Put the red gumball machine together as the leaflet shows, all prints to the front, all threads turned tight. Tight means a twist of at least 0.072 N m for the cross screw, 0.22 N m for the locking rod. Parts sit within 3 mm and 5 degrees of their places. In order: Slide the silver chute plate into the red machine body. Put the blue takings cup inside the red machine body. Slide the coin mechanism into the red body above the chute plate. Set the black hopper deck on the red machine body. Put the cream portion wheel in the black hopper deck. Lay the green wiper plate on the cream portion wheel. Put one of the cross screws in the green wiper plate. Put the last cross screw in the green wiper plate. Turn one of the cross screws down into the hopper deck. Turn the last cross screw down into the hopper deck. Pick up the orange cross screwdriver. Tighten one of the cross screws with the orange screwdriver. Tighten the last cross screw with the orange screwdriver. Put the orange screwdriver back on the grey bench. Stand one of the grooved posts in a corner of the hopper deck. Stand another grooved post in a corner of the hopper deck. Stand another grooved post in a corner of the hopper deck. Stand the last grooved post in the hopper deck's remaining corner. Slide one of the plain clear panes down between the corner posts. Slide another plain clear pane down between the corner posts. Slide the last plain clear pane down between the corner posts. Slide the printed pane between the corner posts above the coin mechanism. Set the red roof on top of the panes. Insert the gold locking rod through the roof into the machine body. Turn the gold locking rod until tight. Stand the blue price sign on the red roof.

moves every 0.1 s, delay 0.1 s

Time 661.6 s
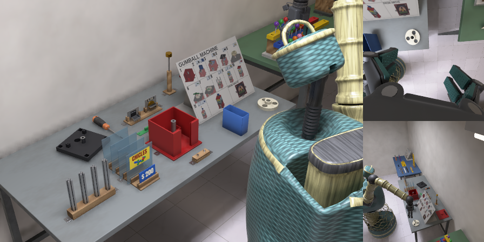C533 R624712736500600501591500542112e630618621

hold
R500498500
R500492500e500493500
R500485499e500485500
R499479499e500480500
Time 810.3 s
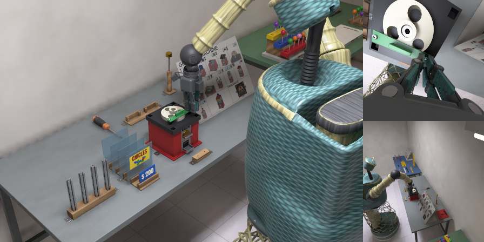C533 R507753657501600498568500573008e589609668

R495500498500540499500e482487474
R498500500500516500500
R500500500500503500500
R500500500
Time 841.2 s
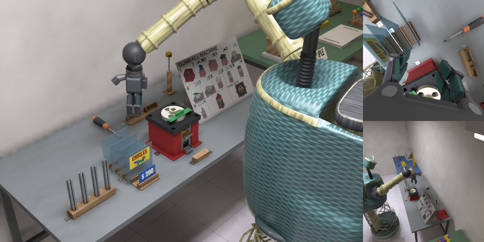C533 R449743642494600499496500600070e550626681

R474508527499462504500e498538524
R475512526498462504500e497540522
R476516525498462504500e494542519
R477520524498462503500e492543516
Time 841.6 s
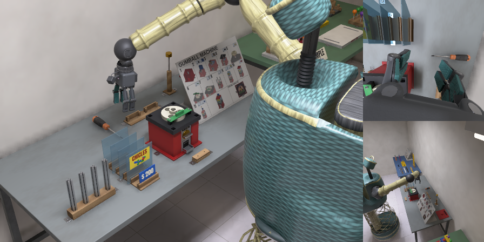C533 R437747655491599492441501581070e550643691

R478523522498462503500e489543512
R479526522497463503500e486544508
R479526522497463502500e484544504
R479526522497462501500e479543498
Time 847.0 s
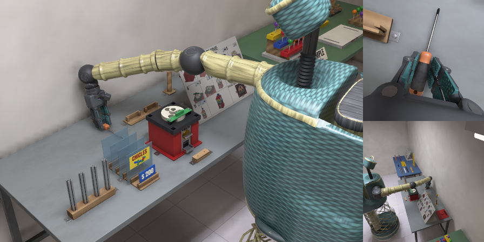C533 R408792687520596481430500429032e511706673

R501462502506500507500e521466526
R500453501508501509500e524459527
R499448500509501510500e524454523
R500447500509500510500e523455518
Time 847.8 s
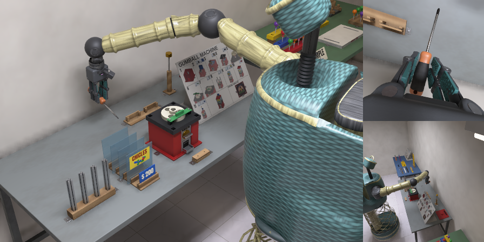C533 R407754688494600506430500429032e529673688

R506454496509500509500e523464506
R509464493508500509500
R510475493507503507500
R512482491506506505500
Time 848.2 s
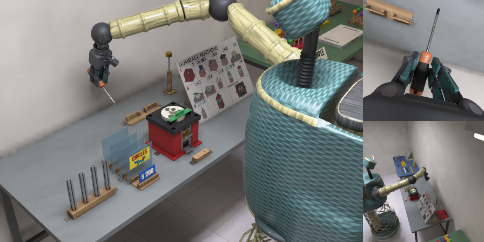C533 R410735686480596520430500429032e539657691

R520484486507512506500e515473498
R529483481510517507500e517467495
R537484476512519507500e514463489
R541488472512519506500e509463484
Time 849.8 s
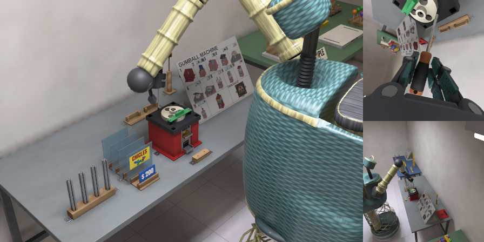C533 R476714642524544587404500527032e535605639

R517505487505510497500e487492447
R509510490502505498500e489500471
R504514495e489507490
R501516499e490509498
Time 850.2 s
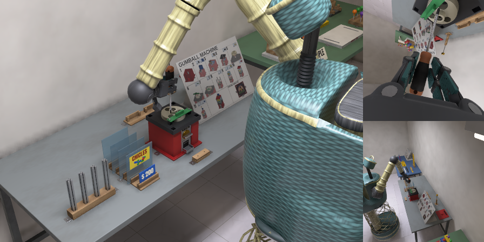C533 R485716636538534586409500541032e530601618

R500510500500500500500e494506500
R500502499e498502500
hold
hold
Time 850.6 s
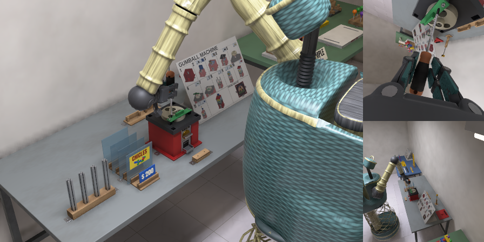C533 R485720636539534586409500541032e527604618

hold
hold
hold
hold
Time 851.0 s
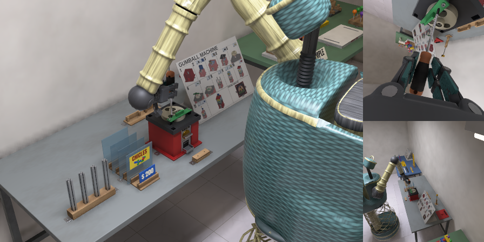C533 R485720636539534586409500541032e527603618

hold
R497502501
R494504502
R495504501
R498502500
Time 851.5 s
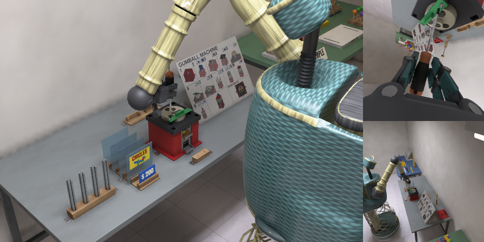C533 R484721637539534586409500541032e526604618

R500502500
R500503500
R500504499
R500503499500502500500
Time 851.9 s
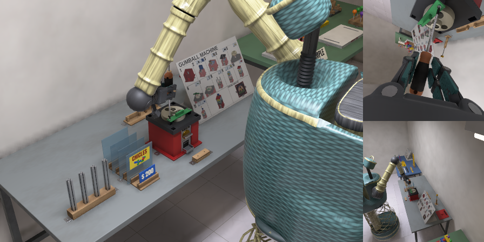C533 R483722637539534586409500541032e525605618

R499503500500511501500
R498503502500521501500e489515511
R498503503500525500500
R498503504500526501500
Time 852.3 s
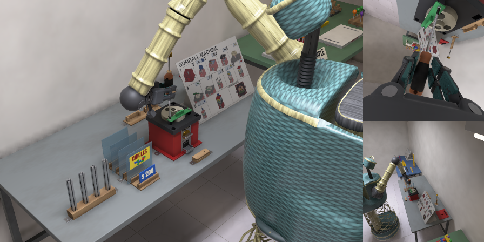C533 R483723637552534578417500556032e522609619

R499502503500525502500e490515515
R499502503500525502500
R499502503501526501500
R499502503501526501500e495514517
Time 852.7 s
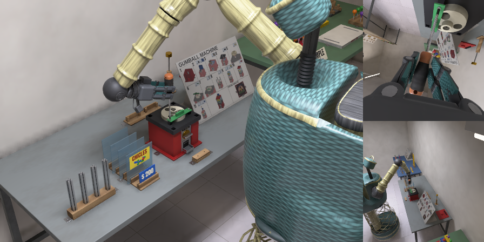C533 R482723638578534552445501583032e518616626

R500501503501526501500
R501501504501527501500
R501502504501527501500
R501502503501527501500e504508522
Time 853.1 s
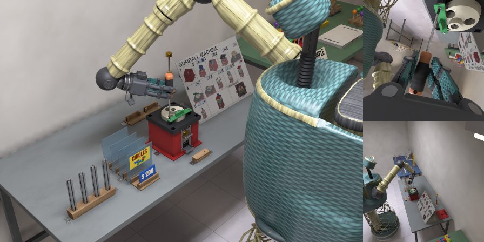C533 R482723639592534518480501598032e516621633

R501502503501527500500
R501502503501527500500
R501502503501528500500
R502502503501529500500
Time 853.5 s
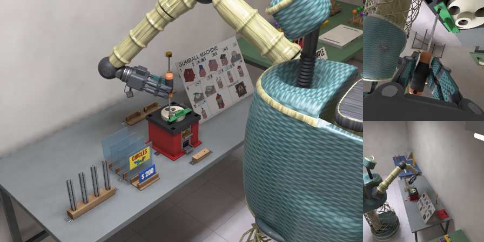C533 R482723640593534483518501598032e519624642

R502502503501529501500
R502502503501527501500
R501502502501520500500
R500501501501513500500
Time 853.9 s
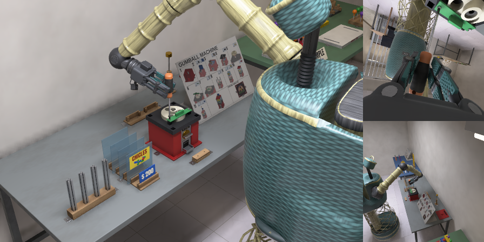C533 R483723641579534449554501584033e524623650

R500501500
R500501499501502500500
R500501499501494500500
R499501499501488500500
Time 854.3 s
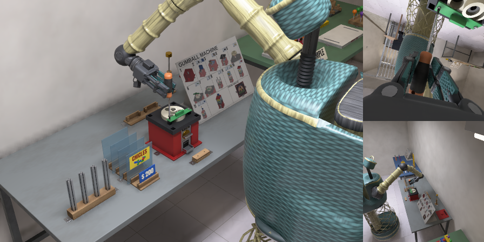C533 R483723642574534442562501579032e526622652

R499500499501488500500
R500499500500493500500
R501497500500497500500
R501494500
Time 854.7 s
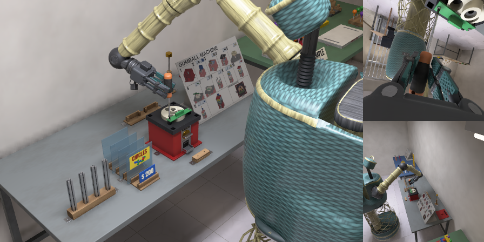C533 R482723641581534453550500587032e523623649

R499491499
R499489499
R500492499
hold
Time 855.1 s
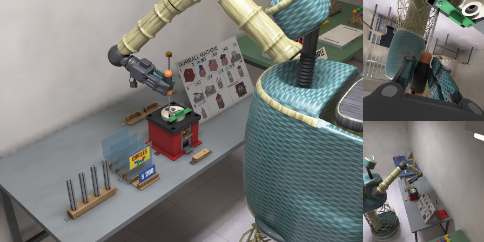C533 R482720641582534454549500587032e524621648

R500499500
hold
hold
hold
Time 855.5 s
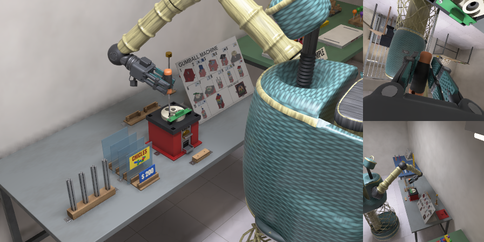C533 R482719641582534454549500587032e524620647

hold
R500500500
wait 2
R501494500
R502489501500499500500
R505490504500496501500
R509496506500491501500
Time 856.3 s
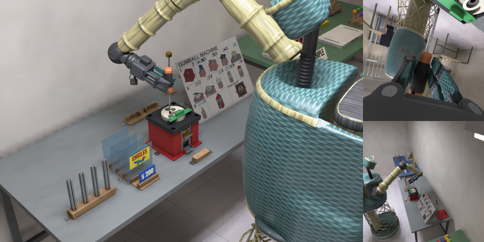C533 R483716642582534455548500587032e526619647

R514499511501485500500
R519500516501480500500
R523500519501477501500e510490501
R524500519501476502500e512487499
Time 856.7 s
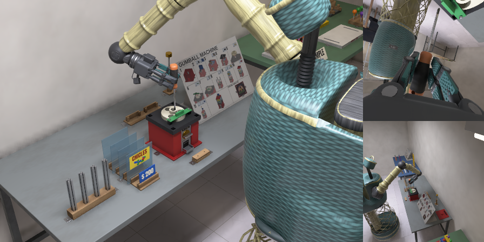C533 R489716647589535473529500596032e527616646

R521500517501479502500e507484487
R516501513500482501500e502484477
R510503508500487501500e500490483
R506506505501493500500
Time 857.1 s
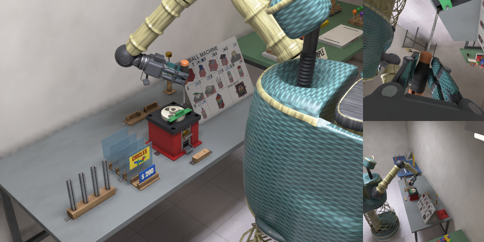C533 R499716654592538504496499600032e531610641

R504509504
R502511501500499500500
R500506499
R500501499
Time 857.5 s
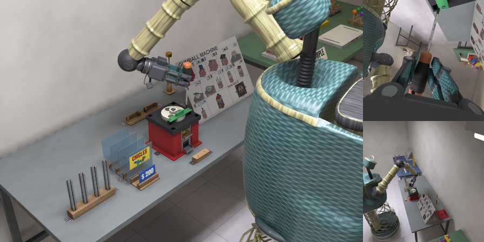C533 R500720656592538508492499600032e529611640

hold
hold
R500500500
hold
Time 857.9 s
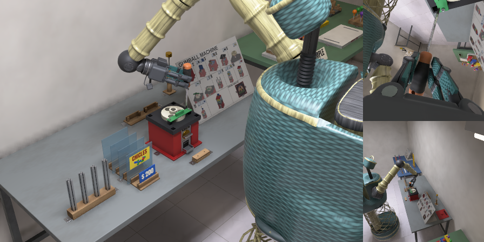C533 R500720655592538508492499600032e529611640

hold
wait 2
R503501504
R506502507
R507502508
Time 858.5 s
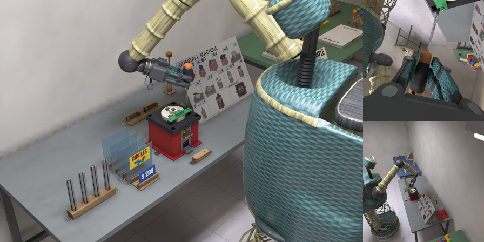C533 R501721657592538508492499600032e529611641

R505502506
R503502502
R501502500
R500502500
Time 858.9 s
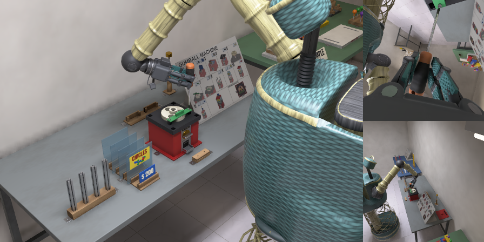C533 R503722659592538508492499600032e530611643

R499502500
R500503500
R500503500500502500500
R500502500500511500500
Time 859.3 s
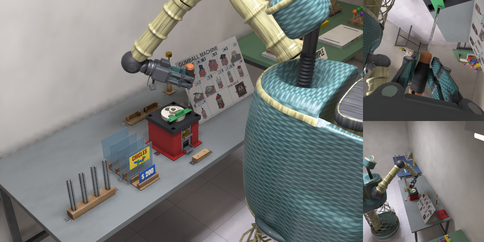C533 R503723659592538508492499600032e530612643

R500502501500521500500
R501502502499526501500e508508523
R501502502500526501500
R501502500501526500500
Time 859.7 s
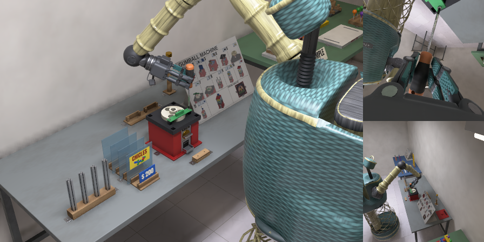C533 R503723659590538478523500597032e531614649

R501502500501526500500
R501502501501526500500
R502502501501526500500
R502502501501526500500
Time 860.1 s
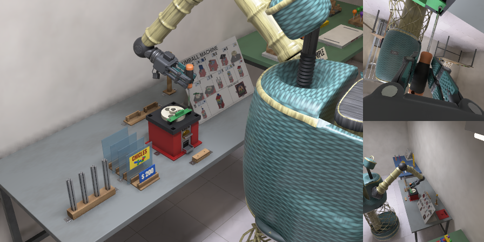C533 R503723660575538445559500581032e536615657

R501502501501526499500
R501501501501526499500
R502501501501526499500
R502501500501527500500
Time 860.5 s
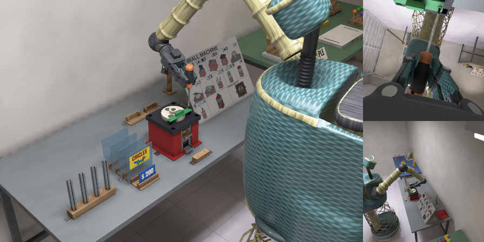C533 R503723660549538422585500553032e545613663

R502501500501528499500
R501501500501528499500
R501501501500528499500
R501501500500529499500
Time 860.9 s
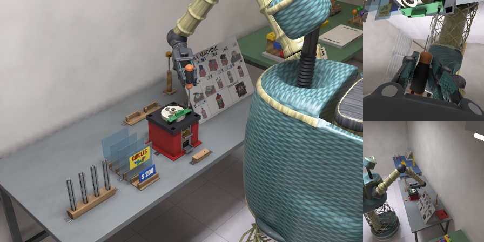C533 R504723660512538408599500513032e559608669

R502501500500528499500
R501501500500521499500
R501501500500513499500
hold
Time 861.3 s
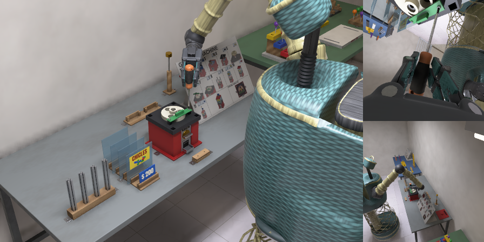C533 R505723660488538408599500487032e568604670

hold
R499501500500496500500
R499501500500489500500
R499500500501489499500
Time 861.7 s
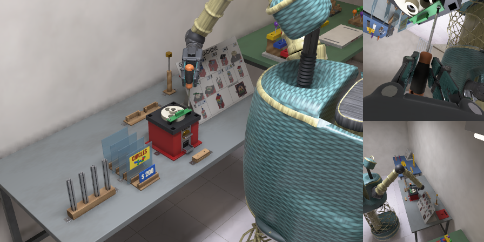C533 R505723660491538408599499490032e568604670

R499499500501493500500
R500497499
R500494499500499500500
R500491499
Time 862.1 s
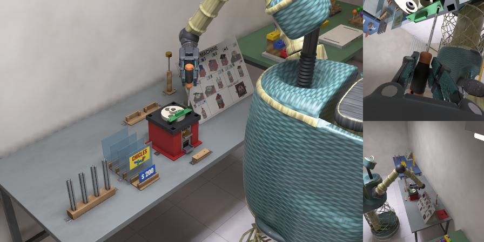C533 R504722660499538408600499499032e565606669

R499489499
R500492499
hold
hold
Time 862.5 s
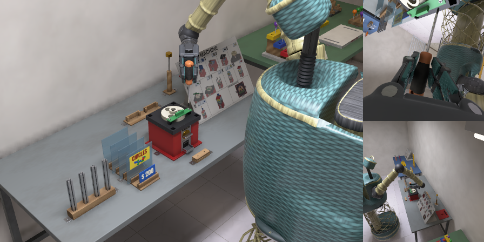C533 R504719660499538408600499499032e566603668

R500500501
hold
hold
R500499499
hold
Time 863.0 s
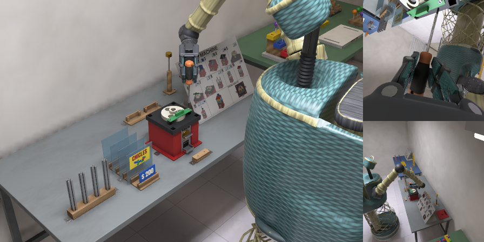C533 R504719660499538408600499499032e566604668

hold
hold
R499492500
R497485501500499500500
R496488501501496501500
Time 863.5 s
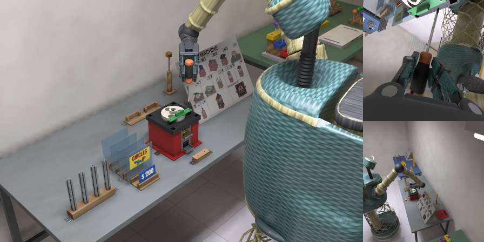C533 R504716661500538408600499499032e567603668

R495495501502492500500
R489500503503485500500
R483502504504479501500
R479503505505475501500
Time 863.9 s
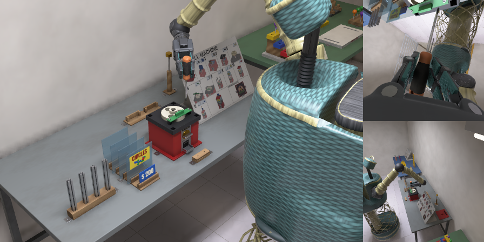C533 R500714662515542410599500516032e562603665

R478504506506473502500e459515486
R478504506506472503500
R478504506505472503500
R478503507505472504500
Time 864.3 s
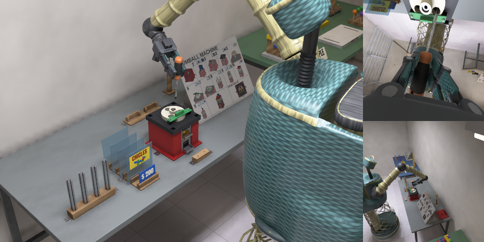C533 R490716665551551431581499559032e542612659

R477504507504472504500
R476504506504471505500
R476504506504471505500
R477503507503472505500
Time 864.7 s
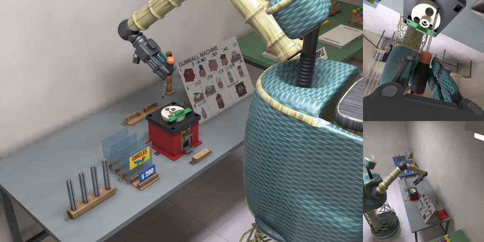C533 R480718668569558457553500585032e533616654

R478503508502472506500
R477504508502472507500
R477504507502472507500
R476503507501471506500
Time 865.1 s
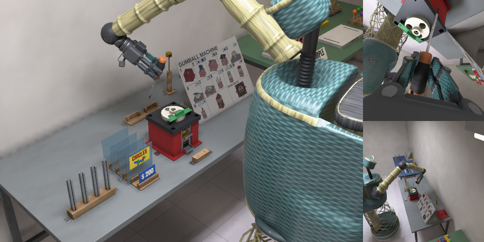C533 R469720672575566493509500600032e524619645

R475503507500471506500
R476504508499472507500
R476504507498472507500
R476503507498471507500
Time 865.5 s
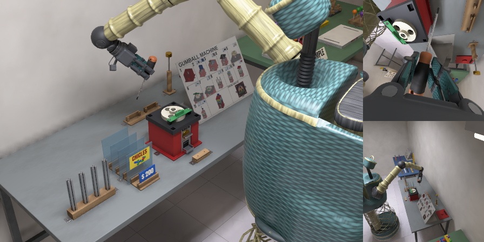C533 R460721675567572520472500596032e522619641

R476503507498471506500
R475503507497472506500e507494503
R475503507496472505500e510495508
R476503507495471505500
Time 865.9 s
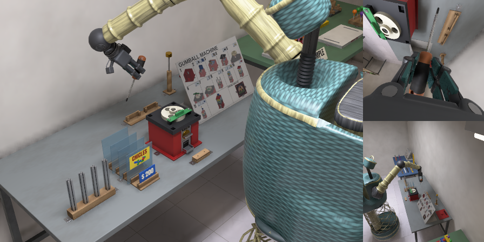C533 R448723678547578541434500576032e523616640

R476503506495471505500
R475503506494472504500
R475504506494472503500
R476505507494471503500
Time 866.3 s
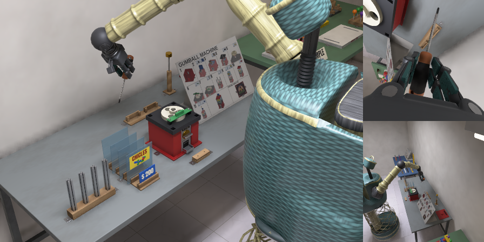C533 R437724681523583550409501542032e527615644

R476504506493471503500e514504526
R476503505493472502500e513508529
R475503506493472501500e511511529
R476504506494471500500e510514530
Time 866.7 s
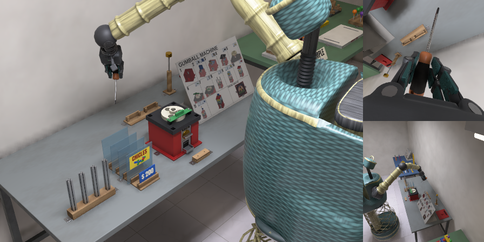C533 R427726684500588547400500500032e532617654

R477505505494471500500
R479506505494472499500
R481508504494472498500
R484510503494473498500
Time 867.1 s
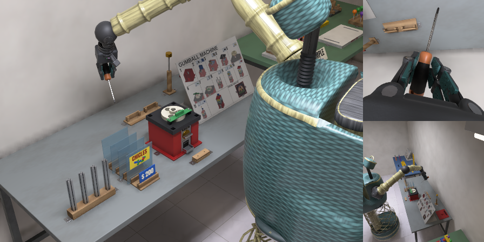C533 R417728686485592536409501458032e535625666

R487509503495475498500
R491508502496481498500
R493507501497488498500
R492512501496494497500e493522510
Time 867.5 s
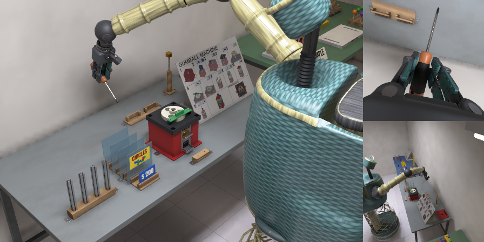C533 R411732687479595523427501431032e537634676

R490520502493498495500
R491534502491500492500
R493545501490500489500
R497551499489500488500
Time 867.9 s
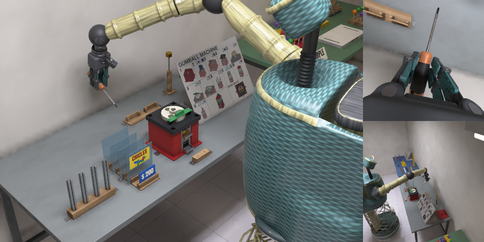C533 R408744688488599511430500429032e531647679

R500554498489500489500e476553500
R501555499489500489500e477558498
R501554499489500489500
R500551499489500489500
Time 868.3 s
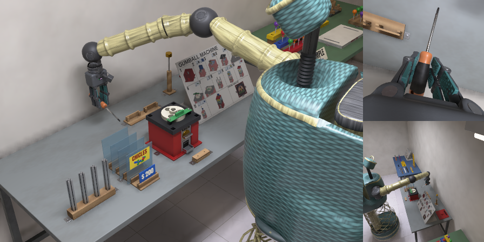C533 R408768688506600494430500429032e519671678

R500546499491500490500
R501537499494500494500
R501527499497500497500
R500518499
